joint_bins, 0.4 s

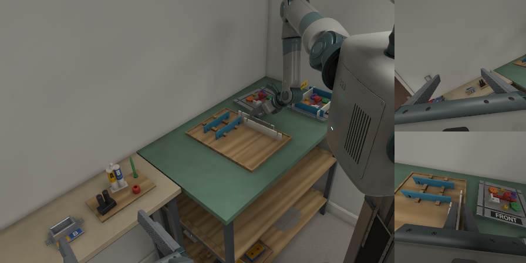R joints 27 97 -114 125 -31 -71 -23, 202 -690 75, 49 -59 -64, -77 -64 0, 17. L joints 29 36 2 114 -90 62 -44, 651 225 469, 57 -82 -7, -79 -53 -30, 128. Torso joints 883. Base. Camera 473 556 901, 1 -81 -59, -99 6 -9

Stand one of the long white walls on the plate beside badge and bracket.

126 118 126 119 128 125 133 34 128 128 128 128 128 128 128 255 128 128 128 128
